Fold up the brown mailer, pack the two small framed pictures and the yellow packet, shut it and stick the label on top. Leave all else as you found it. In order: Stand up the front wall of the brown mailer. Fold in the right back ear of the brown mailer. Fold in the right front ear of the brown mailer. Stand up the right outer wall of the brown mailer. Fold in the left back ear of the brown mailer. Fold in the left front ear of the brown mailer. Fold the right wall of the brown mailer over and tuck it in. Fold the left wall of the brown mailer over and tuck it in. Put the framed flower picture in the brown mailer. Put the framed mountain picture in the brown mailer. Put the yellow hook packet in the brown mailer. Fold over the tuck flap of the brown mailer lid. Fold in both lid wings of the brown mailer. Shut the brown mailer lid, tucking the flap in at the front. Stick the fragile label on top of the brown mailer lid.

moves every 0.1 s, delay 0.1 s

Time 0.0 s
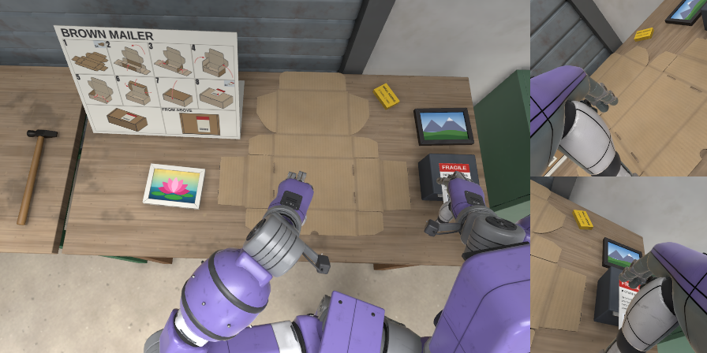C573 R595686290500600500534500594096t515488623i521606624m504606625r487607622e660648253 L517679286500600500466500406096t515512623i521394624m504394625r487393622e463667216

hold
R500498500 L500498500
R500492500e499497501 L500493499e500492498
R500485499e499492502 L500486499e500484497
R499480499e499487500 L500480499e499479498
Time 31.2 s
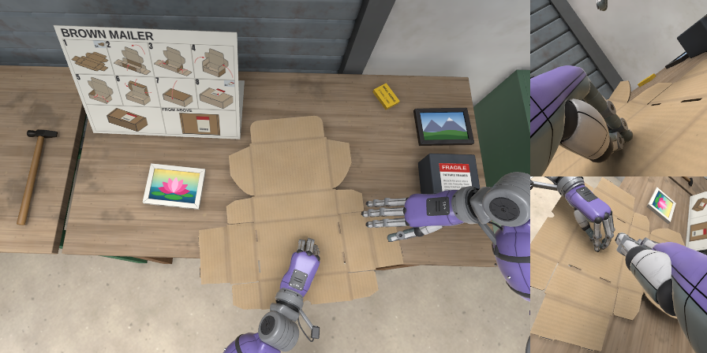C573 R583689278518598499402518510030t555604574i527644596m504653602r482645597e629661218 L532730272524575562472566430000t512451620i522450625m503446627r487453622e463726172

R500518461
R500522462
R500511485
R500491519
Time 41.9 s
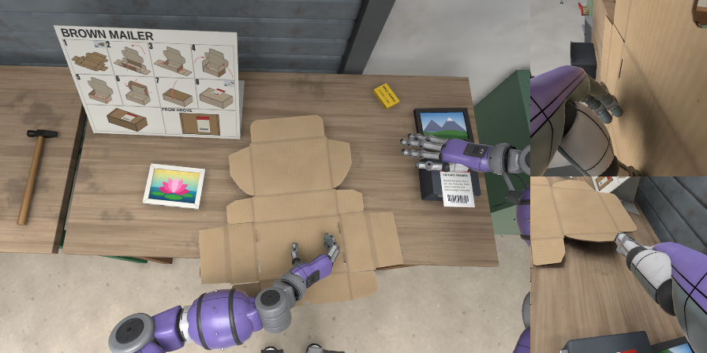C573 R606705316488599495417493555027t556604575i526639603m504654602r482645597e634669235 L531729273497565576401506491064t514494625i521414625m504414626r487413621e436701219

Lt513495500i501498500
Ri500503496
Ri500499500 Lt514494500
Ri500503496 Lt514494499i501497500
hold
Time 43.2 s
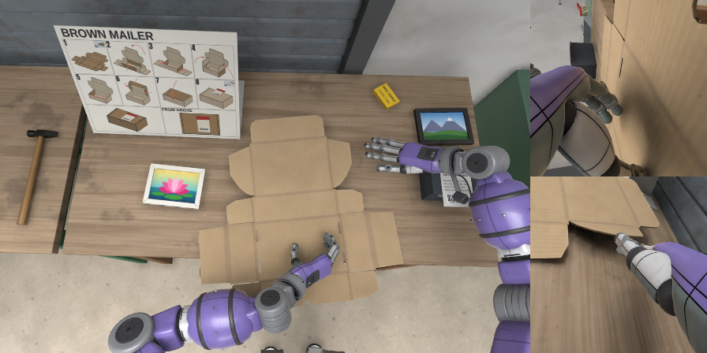C573 R589723321497600502413496549028t556604575i526641600m504654602r482645597e627676239 L531728273497565576401505491063t518492624i522413625m504414626r487413621e436701219

R485533504505497501500i500499500 Lt508496501
R484528505505497502500i501503496 L500505500
R481519506505497503500 Lt508495500
R479513507505497504500e489508503 L500505501t507496500
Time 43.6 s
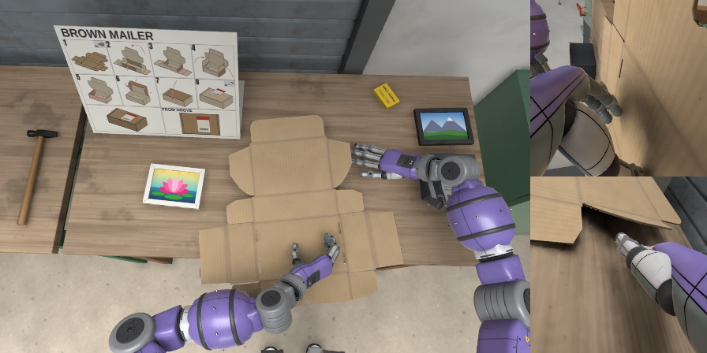C573 R582736324494599509411491545028t556604575i526640602m504654602r482645597e621684240 L531728273497565576401505491063t517492625i521413625m504414626r487413621e437701219

R478510507505496505500i500503496e488506504
R478508506504496505500i500499500 L500505501t507496500
R479506506503497505500i500503496 L500505502
R479506505503497505500 L500506502t507496500
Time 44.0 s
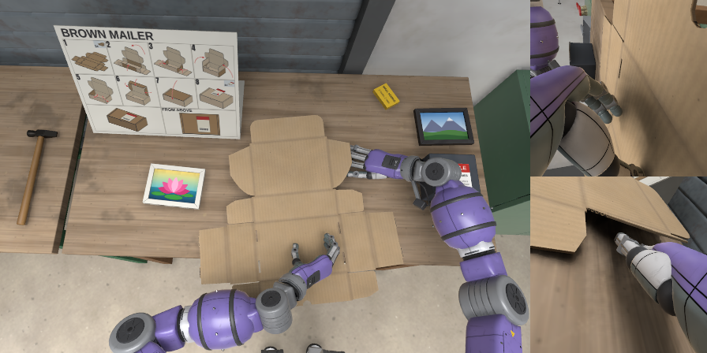C573 R572740326486598515410481539028t556604575i526639602m504654602r482645597e615687241 L531728273496565576401505491063t516492625i521413625m504414626r487413621e437701219

R480505504502497505500 Lt507497500
R481505504502497504500 Lt507497500
R488503503501498502500i500499500 Lt507497500
Ri500502497
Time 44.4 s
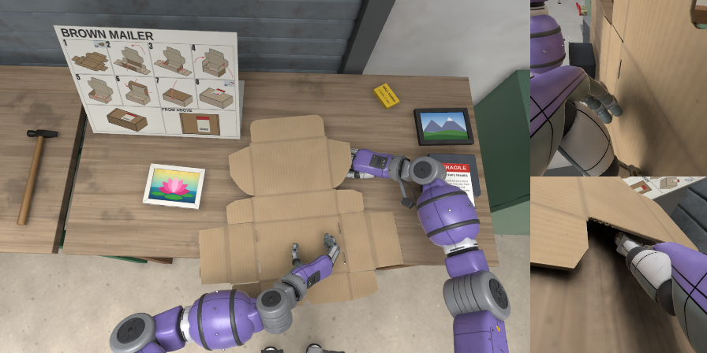C573 R563742328479596517410474534028t556604575i526641600m504654602r482645597e609689243 L531729273496565576401505491064t516492624i521414625m504414626r487413621e437701219

hold
hold
L499507502499500500500t506496500
L499508502499500502500
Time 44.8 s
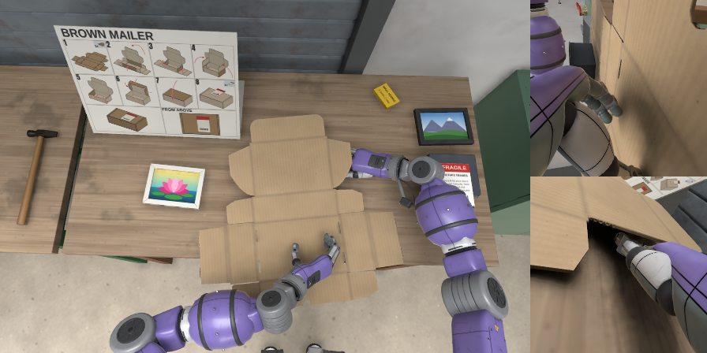C573 R563741328479596517410474534028t556604575i526640601m504654602r482645597e608689244 L531729273496565576401505491064t515493624i521414625m504414626r487413621e437701219

L500509502499500503500
L499510502499500504500i502501501
L499510502
Lt506497501i503500501
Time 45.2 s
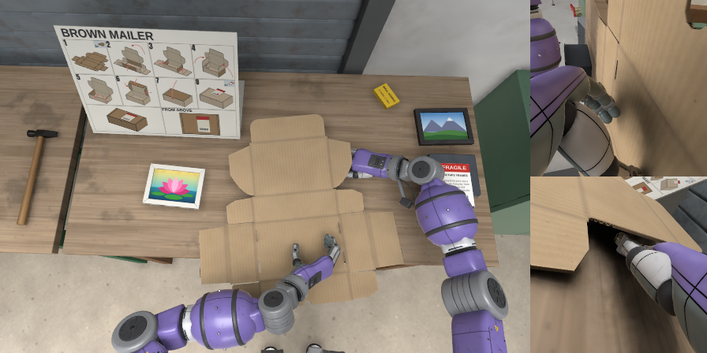C573 R563741328479596517410474534028t556604575i526640601m504654602r482645597e608689244 L532729273495564576400501492063t516492624i518414625m504414626r487413621e438701220

L498510503
hold
R500498501 Li504499500
R500481500 Li506499501
R502463498500498500500
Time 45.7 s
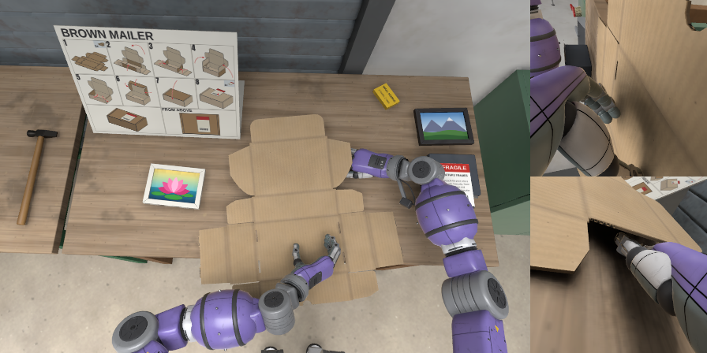C573 R563741328479596517410474534028t556604575i526640601m504654602r482645597e608689244 L532729273495564576400501492063t516492625i518414625m504414626r487413621e438701220

R504455496499494498500t499501500i501504496 Lt505498500
R506454495497491495500t499501499
R507455492495489493500e505468511 Li506499500
R507455489495488492500t501501498i500502497
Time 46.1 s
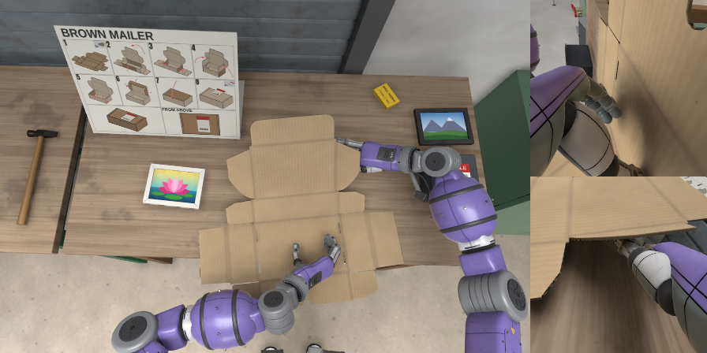C573 R564723326482597515406479527029t554604575i527643598m504654602r482645597e614682245 L532729273495564577400502492063t516492625i519415626m504414626r487413621e438701220

R507457485495488491500i500500499 Lt504498500i507498500
R507460481495488491500t503500498
R507461476496487490500t503500499i500499501 Lt503498500i507498501
R506465472497488489500t504499499 Li508499501
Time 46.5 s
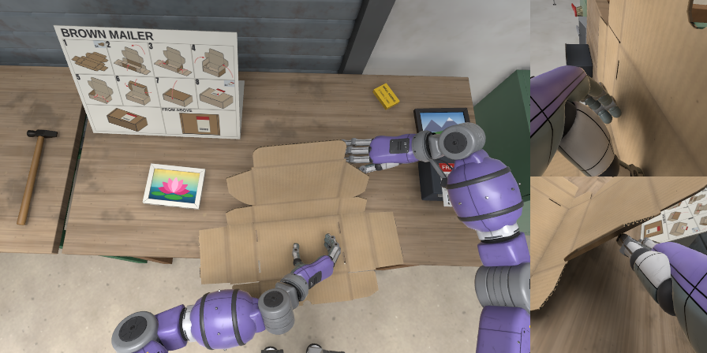C573 R568704319494600506401493511028t553605574i527644596m504654602r482645597e616669248 L532729273495564577400502492063t516492625i519414625m504414626r487413621e438701220

R505470467497492490500
R505476463497496491500t503499499e522487489 Li508498500
R504483460497499491500 Lt502499499i508498500
R504487458497500491500t500500501i501501499 Lt501499499
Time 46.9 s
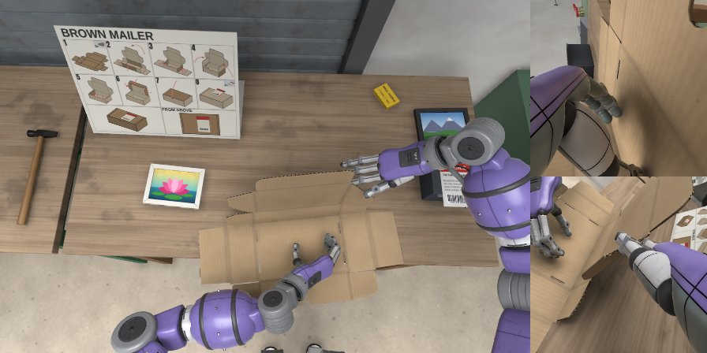C573 R571690304509600503400509499029t556604574i526643598m504654602r482645597e623662245 L532729273496564577400503492063t517492625i520415625m504414626r487413621e437701220

R504496456t499500501
R505503455
R505510455499500500500t500500501i502501499 Lt500499501i508498501
R505515456t499500500
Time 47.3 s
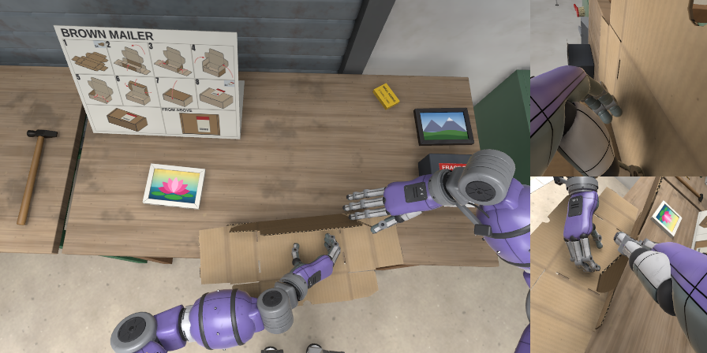C573 R573688284517599501402517499029t556604574i526643597m504654602r482645597e634663237 L532729273496564577400503492063t517492624i521414625m504414626r487413621e437701220

R504521460e524505472 Lt500500501
R504521467t498501500e519505475
R501503497i502500500e501501498 Lt500501500
R497483531t498501500e483494522 Lt499501500
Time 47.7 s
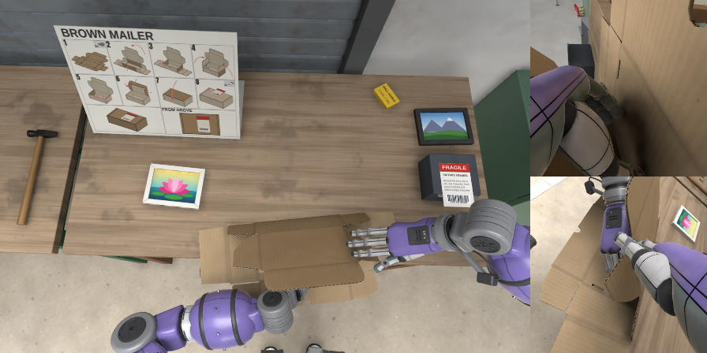C573 R575695267518598501402518499030t556604574i526644596m504654602r482645597e644666225 L532729273496564577400503492062t516492625i521415625m504414626r487413621e437701220

R494479550499499500500t501500500i502500500e472492534 Li509497501
R494484554e469490534
R495492554500500502500i501500500 Li509496500
R496500556501500504500t497501500i500499501
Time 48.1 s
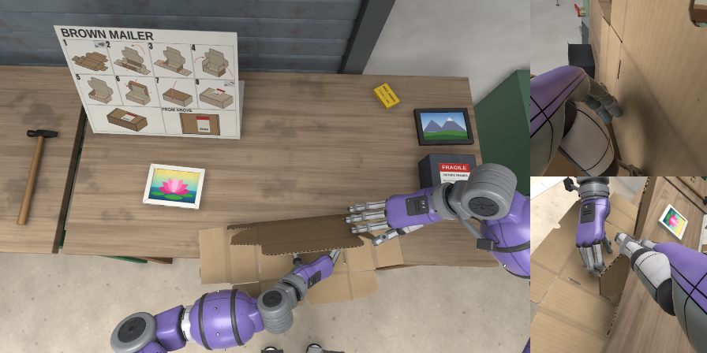C573 R573688283517599500401517498030t556604574i528645596m504654602r482645597e634663237 L532728273496564577400504492063t516492625i521415626m504414626r487413621e437701220

R496511555503500507500t497501500
R496521551503501509500t501500500
R496530546504505511500t501499500i499499500
R495535541504509511500
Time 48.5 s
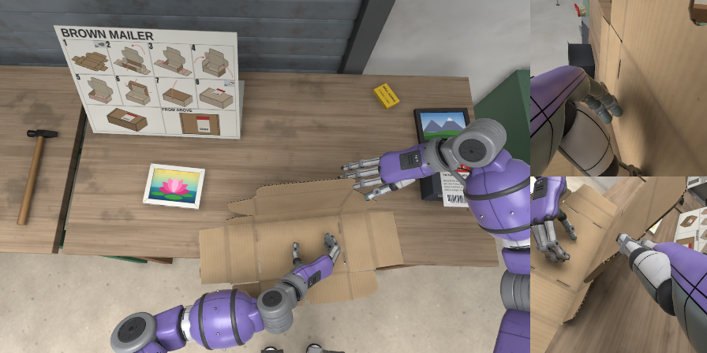C573 R571692306506600501400506499029t554604574i528644597m504654602r482645597e621663247 L532728273496564577400504492063t515492625i521414625m504414626r487413621e437701220

R498535532504510510500t498501500i499500500
R502532523504509508500t498501500i500499501
R513527515503507505500t495502501 Li508496501
R523518510502505503500t498500501i501499501e508505495
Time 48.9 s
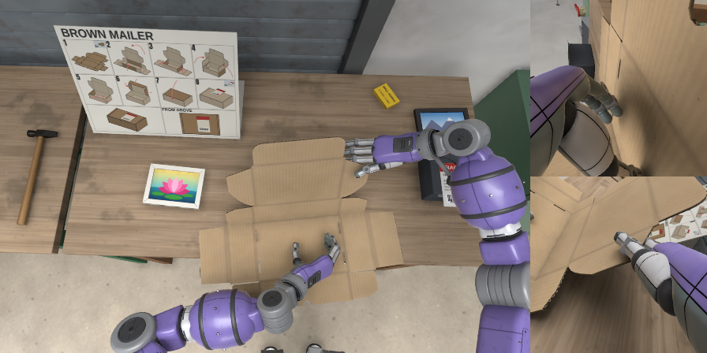C573 R569705320491599505401491513029t556604574i526643597m504654602r482645597e615670248 L532728273496564577400504492063t515492625i521414625m504414626r487413621e437701220

R532507500499507501500t499499501i502501500e519501489 Li508496500
R537498489496511499500t500499501e530501482
R537492477494514498500i501501500e540501473
R534490469492516499500t501500500
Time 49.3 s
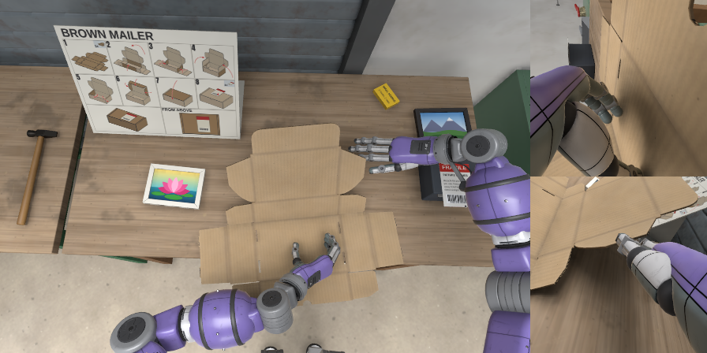C573 R581708319490599505404489525029t554604575i527643597m504654602r482645597e623672244 L532728273496564577400504492063t515492625i521414625m504414626r487413621e437701220

R534493459491519501500
R530497455492519503500i500501498
R518499470495511503500 Li508495501
hold
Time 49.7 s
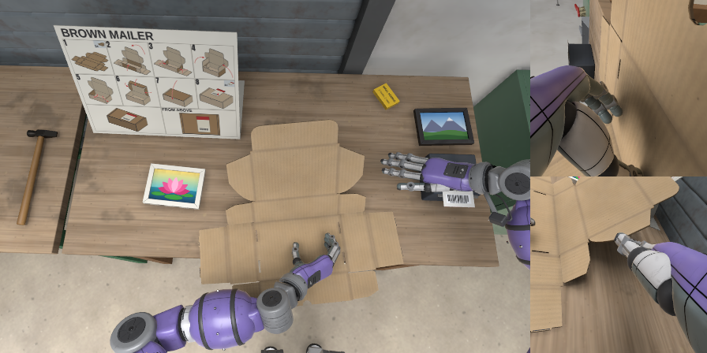C573 R596705302490599496414493551030t556604575i527644597m504654602r482645597e642672225 L532729273496564577400504492063t515492625i521414625m504414626r487413621e437701220

R500501501499500500500i500501498
hold
hold
R500501502
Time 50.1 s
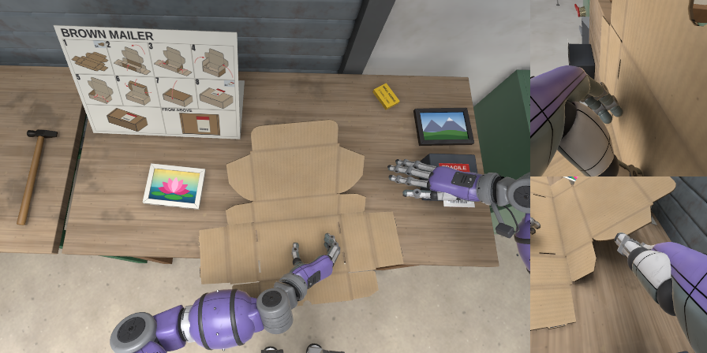C573 R597705299489599495416493553028t556604575i527641600m504654602r482645597e645672222 L532728273496564577400504492063t515492625i521414626m504414626r487413621e437701220

Li508495500
Rt503498501i499501499m500499501
Rt519481511i498493507m500493506r500498502
Rt521452530i496479517m500483515r502489510
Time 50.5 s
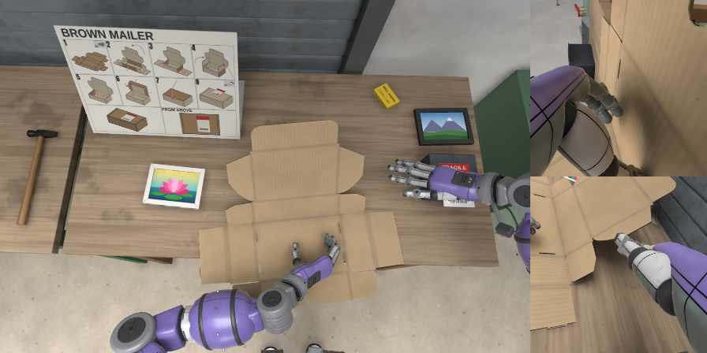C573 R597705299489599495416493553029t556604575i527641600m504653602r482645597e644672223 L532728273496564577400504492063t515492625i521414626m504414626r487413621e437701220

Rt500424544i495469522m500467520r503481516 Li508494500
Rt457410540i496476515m500467516r504471519 Li508494500
Rt445428522i498483509m500471509 Li508494499
Rt458457505r502483508
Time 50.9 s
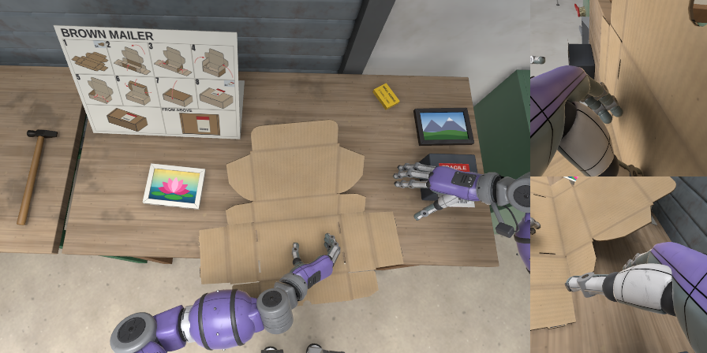C573 R597705299489599495416493553071t563532619i522614621m504622622r485626613e644672223 L532728273496564577400504492063t515492625i521414626m504414626r487413621e437701220

Rt482480497m500492501r501490503
Rt489492497r501494502
Rt493497499
Rt495501500i500498501r500498500
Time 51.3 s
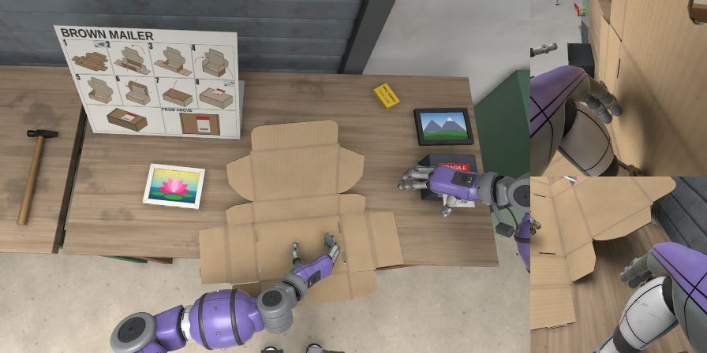C573 R597705299489599495416493553096t520488623i521606624m504607625r487608621e644672223 L531729273496564577400504492064t515492625i521413625m504414626r487413621e437701220

R495501500499507499500t498507501i500490501m500494500r500493500 Li508495501
R486501498497516496500t499512501i500485501m500488500r500488500
R479501497496522495500t500513501i500487500m500488500r500488500 L499510501i508495501
R477501497496524494500t500513500i500490500m500488500r500488500
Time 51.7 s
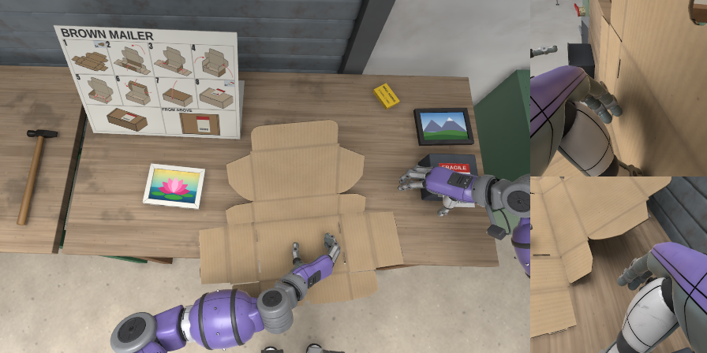C573 R594705299491599494422497563088t515494624i521596626m504601625r487600621e645672222 L532729273496564577400504492063t515492625i521414625m504414626r487413621e437701220

R477501497496524494500t500512500i500488500m500488500r500488500e498494505 L499510501
R478501497496523495500t500512500i500488500m500488500r500488500
R478501497496524495500t500510500i500496500m500488500r500489500 L499510501
R478502497496525494500t500504500i500496500m500495500r500495500 L499509501
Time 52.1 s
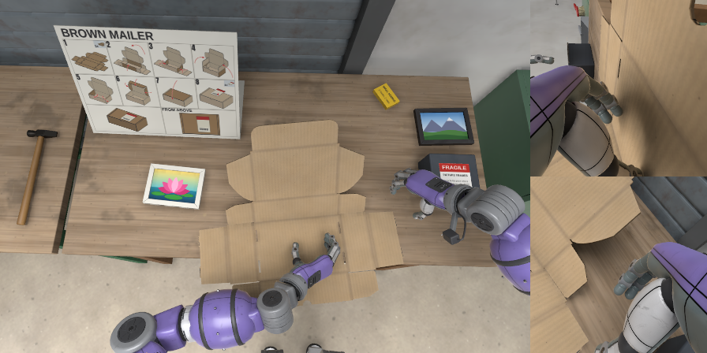C573 R584705297497599490449507586058t515510624i521581625m504585625r488585621e644670224 L531728273496564577400503492064t515492625i521414625m504414626r487413621e437701220

R480504497497523495500t500503500m500495500r500496500
R482507498497522495500m500499500
R487517499497516496500t501512498i500493499m500496499 L499509501
R492530499t500502500i500498500m500499500 L499508501
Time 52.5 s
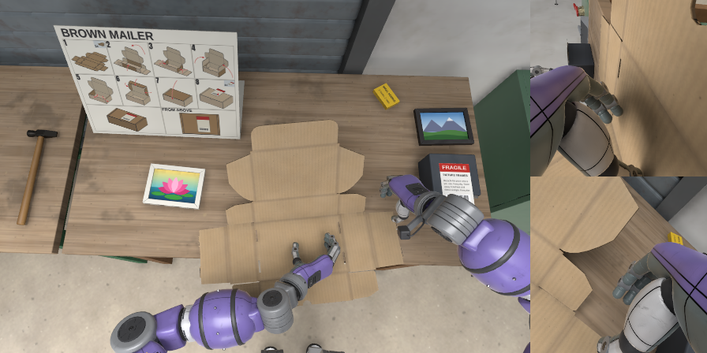C573 R576707295501599486483514598047t515515624i521577625m504578625r488578622e637671232 L531728273495564577400503492064t515492625i522413626m504414626r487413621e437701220

R497538499t500499500i500501500 Li507496500
R500537500500500500500e500512495
R500529500 L499508501i506496500
R500520499 L499507501
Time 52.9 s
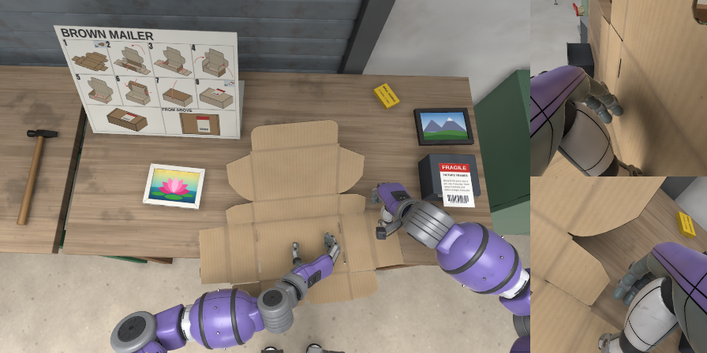C573 R573721294502599484489516598043t515518624i521576625m504577625r488577622e635677232 L531728274495564576400503491064t515492625i522413626m504414626r487413621e437701220

R501515499
R501512499 Li505496500
R501509496 L499507500
R501504492 Li504496500
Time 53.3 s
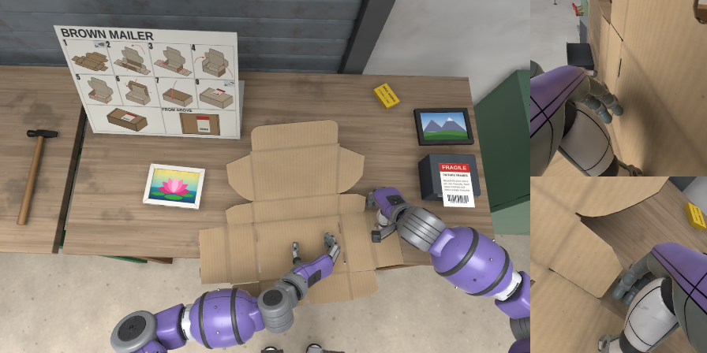C573 R574728294502599484489516598044t515517624i521577625m504577625r488577622e635679230 L531728274495564576400502491064t515492625i522413625m504414626r487413621e437701220

R502502490500502500500 L499507500498501503500
R503502490500504500500 L499507499498503503500
R503502490499505500500 L499506498499505502500i504497500
R503502489499505500500 L499506497498506502500
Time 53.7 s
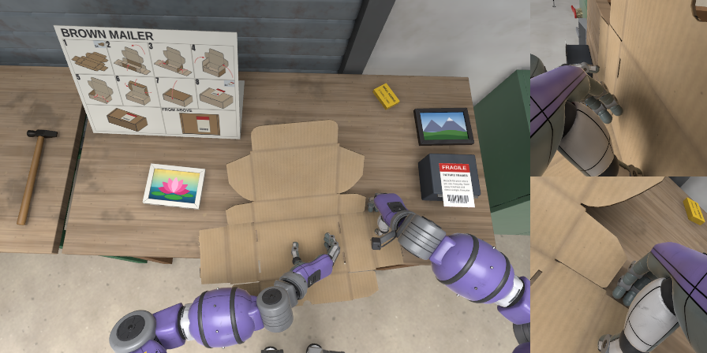C573 R574728290501599485492515599045t515517624i521577625m504577625r488577622e637680228 L531728274496565576400502493064t515493625i521413625m504414626r487413621e437700221

R503502488499506500500i500499500 L499506497498506502500
R503502489499506500500m499499500 L498506498499505502500i504499500
R503498492499504500500m499498500 L499506499499504502500
R502493496i500498500m499497500 L499506499i504501501
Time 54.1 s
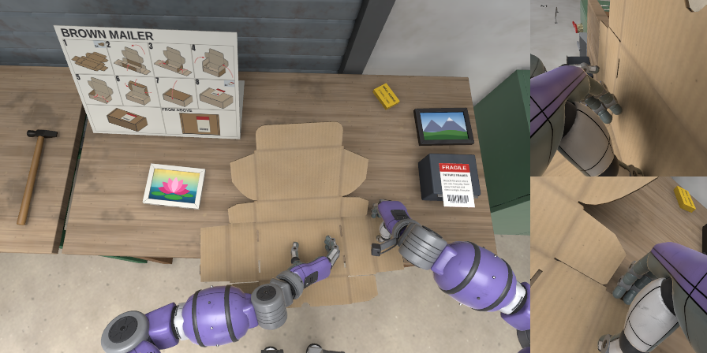C573 R575728286500599486501514599046t515517624i521578625m504579625r488577622e639680226 L531728273503565576400502502065t515493625i522411625m504414626r487413621e434697220

R501489499i500499500 Li504502501
R500486501m500495499
R499489502i500501500m500499500 Li504503500
hold
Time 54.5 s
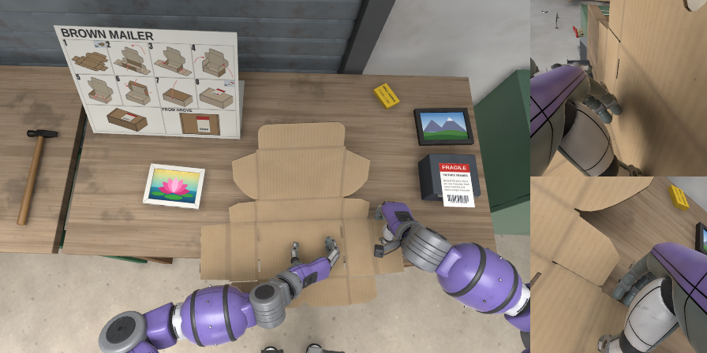C573 R576724285499599485502515599044t515517624i521576625m503576625r488577622e639679226 L531728272504565576400502504065t515493625i521411626m504414626r487413621e433696221

R500500500 Li503504500
Rm501501500
Li503503501m500501500r500501500
R499502505500499500500 L498503500t500495500i501507500m500506500r500506500
R499505512500496500500 L498500500499500503500t500489500i500512500m500512500r500512500
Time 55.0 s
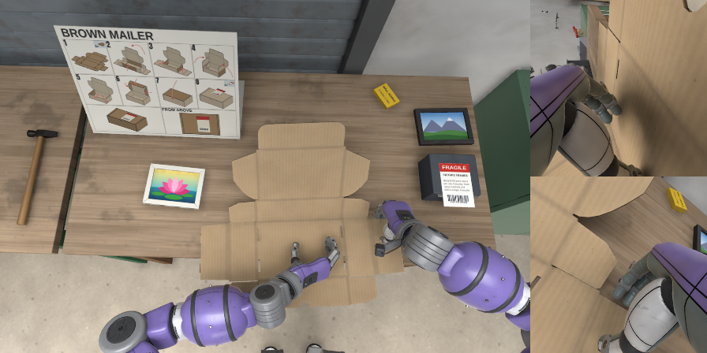C573 R576723285499599485502515599045t515517624i521577625m504577625r488577622e639678226 L532728272504565576400502504065t515493625i521411626m504414626r487414621e433696221

R499507514500495500500 L499496500i500511500
R499509511500496500500e497499504 L500493500t500497500i500511500m500506500r500505500
R499510505 L500491500t500497500r500502500
R499510501500499500500 L500491500t500498499i500502499m500502499
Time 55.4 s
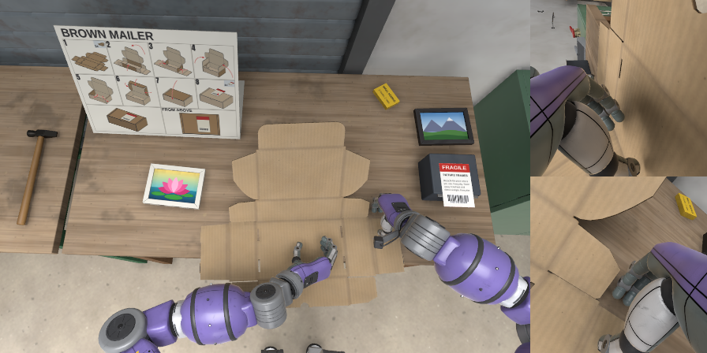C573 R575726290501599484496516599045t515517624i521577625m504577625r488577622e637679228 L531726272503566575400500504044t515484625i521424625m504425626r487424621e434695222

R500509496 L500491500t500488498i500505499m500504499
R501504492 L500492500t500499500i500501500m500501500
R501502490 L497492502495498500500t500494499i500505500m500501500
R500502491i500499500 L492492505487496500500t499504501i500498501m500498501
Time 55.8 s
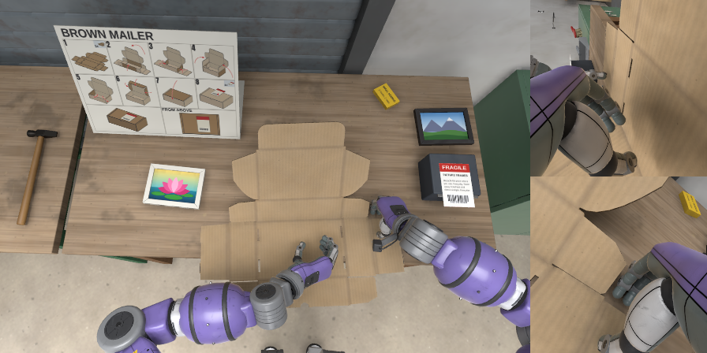C573 R575728288500599485495515599045t515517624i521578625m504577625r488577622e638679227 L531723272502566575400500503035t515477624i521427625m504428625r487425621e433694223

R501502493 L489493508483495500500m500498500
R501502493i500498500 L488493509481494499500
R501502493 L488493508481494499500t500502500
R501502493 L488493508482494500500
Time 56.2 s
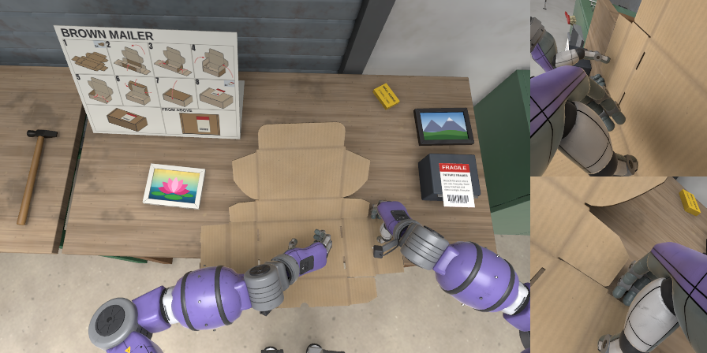C573 R575728285500599485495515599045t515517624i521578625m504577625r488577622e639680226 L526720275498583556400501495039t515480625i521426626m504426625r487425621e432687228

R500496495i500498500 L486495508481494500500
R500487499i500498500 L484496508481494500500
R500477501501495500500 L482497508482494500500
R501473498503488500500i500501500 L482497508482494499500
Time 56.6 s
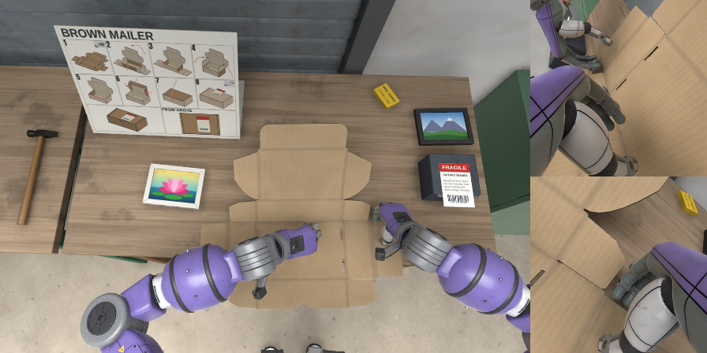C573 R575725284501599485494515599044t515517624i521576625m504577625r488577622e640679225 L519718277494595530401498487040t515481624i521426626m504426625r487425621e431680231

R501471496505482501500i500501500 L482498508481494499500
R501470495506478502500 L482498508481494500500
R501478496504483501500 L487498505486496500500e501493504
R501491498 Le500495502
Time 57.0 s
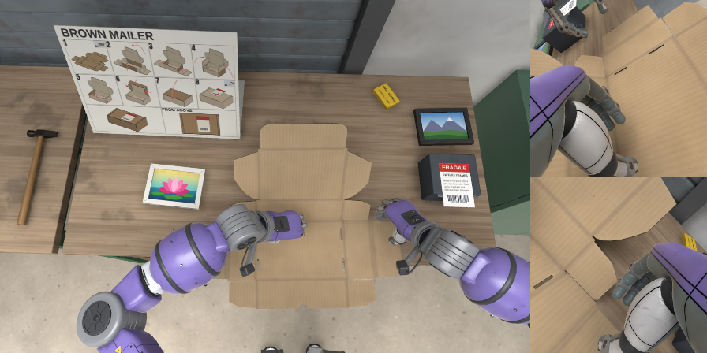C573 R576712283502600493468507594045t515517624i521577625m504577625r488577622e645673222 L512717279494600503402495479040t515481624i521426626m504426625r487425621e431677233

hold
R500501500500500501500 L500501500
hold
R500500500500500500500
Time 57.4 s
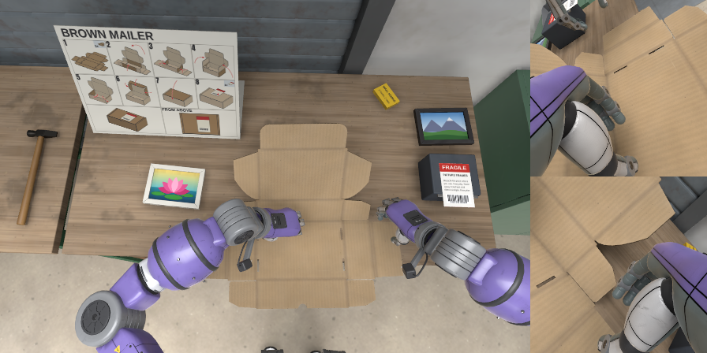C573 R576711282502600494465507593045t515517624i521577625m504577625r488577622e646672221 L511717279494600500402494479040t515481624i521426626m504426625r487425621e431676233

B495499501
B482496505
B467493509
B456490512
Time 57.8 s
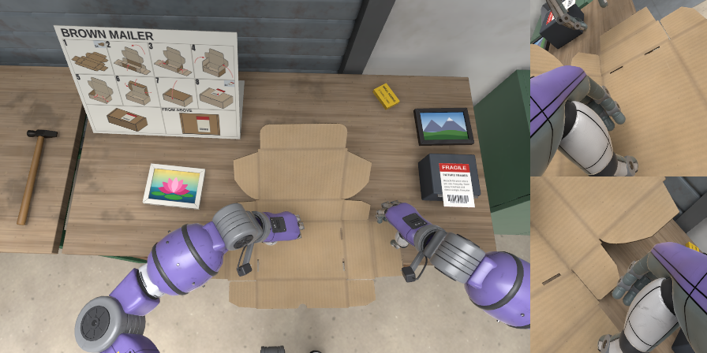C573 R576712279502600493464507593045t515517624i521577625m504577625r488577622e646672218 L510718275494600500403494478040t515481624i521426626m504426625r487425621e431676229

B453490512
B459491511
B472494507
B489498503
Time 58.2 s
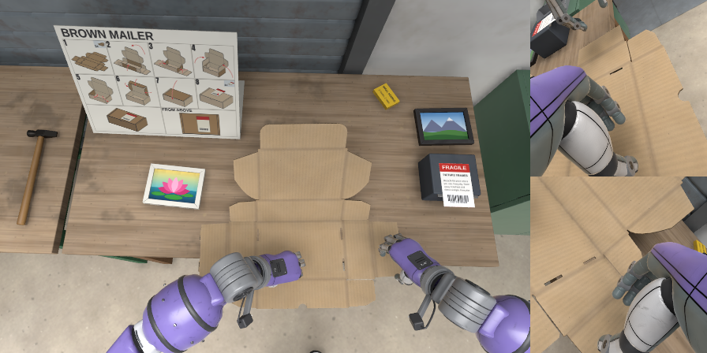C573 R576711259503600494461506592045t515517624i521577625m504577625r488577622e648672203 L511717253494600501404494474040t515481624i521426626m504426625r487425621e433676206

hold
hold
Le502506499 B499500500
Le505515498
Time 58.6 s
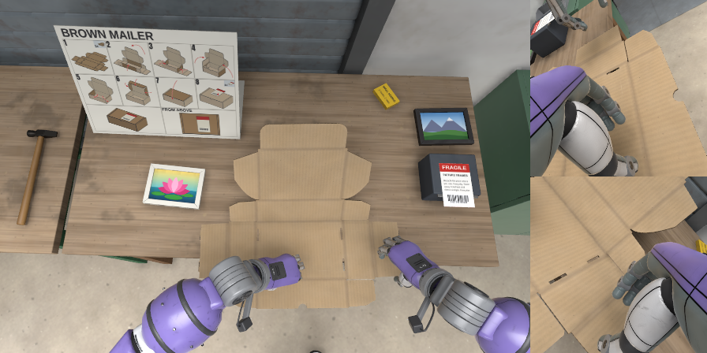C573 R575711260503600494460507592045t515517624i521577625m504577625r488577622e648672201 L510718254494600500404494474040t515481624i521426626m504426625r487425621e433676203

Le508522497
Le510525496
Le513526496
Le514526496
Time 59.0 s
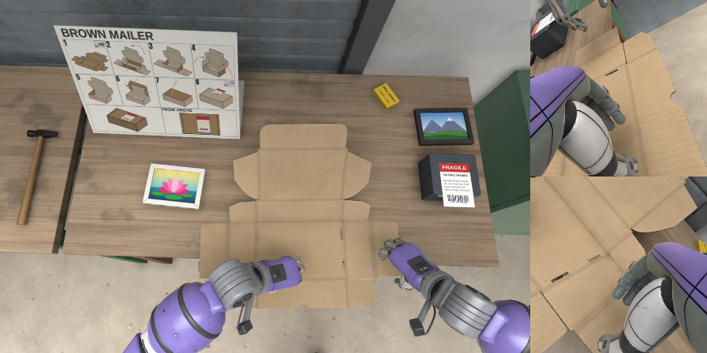C573 R575711259503600494460507592045t515517624i521577625m504577625r488577622e648672200 L510717253494600500404494474040t515481624i521426626m504426625r487425621e436684201

Le516525497
Le514519498
hold
hold
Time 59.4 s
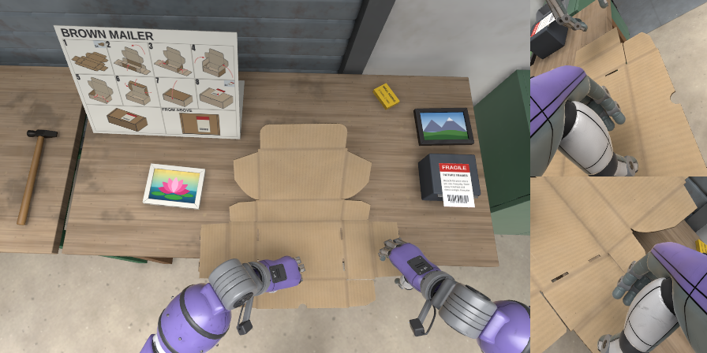C573 R575711258503600494460507592045t515517624i521577625m504577625r488577622e648672200 L511717252494600500404494474040t515481624i521426626m504426625r487425621e442695199

hold
R488504491509497505500t500498500i500503500m500502500r500502500 L500503512500501500500
R475509482517494509500 L499507524500502500500
R471510477519493511500t500498500i500502500r500502500 L498509528499502500500
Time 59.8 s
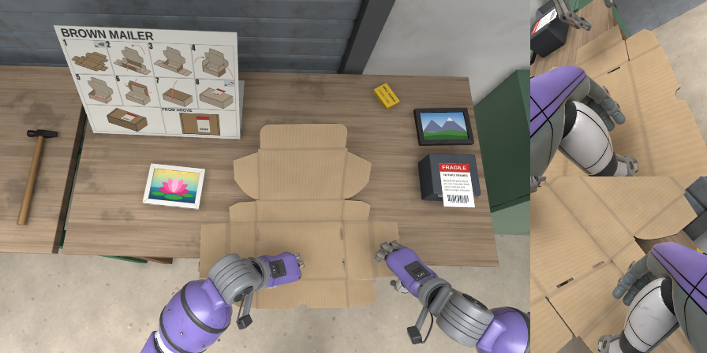C573 R572712256498600503457496590047t515516624i521578625m504578625r487578621e649673198 L510718256494600500403494475040t515481624i521426626m504426625r487425621e444695201

R470510477519492512500 L498509529499502499500
R469510477520492512500 L498509529500502499500
R469511478520492512500 L498508529500502500500
R470511479520493512500 L498508528500502500500
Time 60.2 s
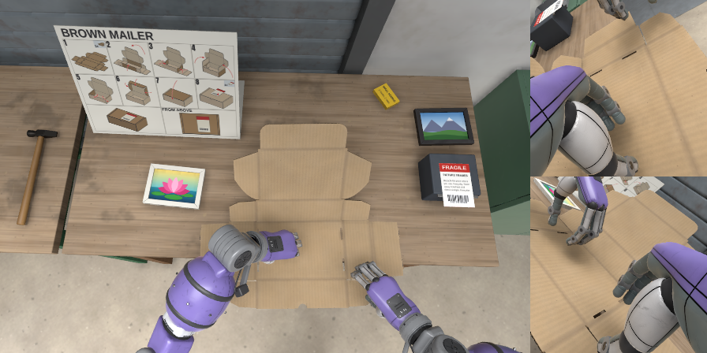C573 R557716247479593530451463579049t515515624i521579625m504579625r487580621e651681189 L509722269495600499402495478040t515481624i521426626m504426625r487425621e450694207

R472513479519493511500 L498509526500502500500
R478521481515496509500 L499510516
R482529483511499508500e486534469 L500510506
R484530488508500506500 L500511500
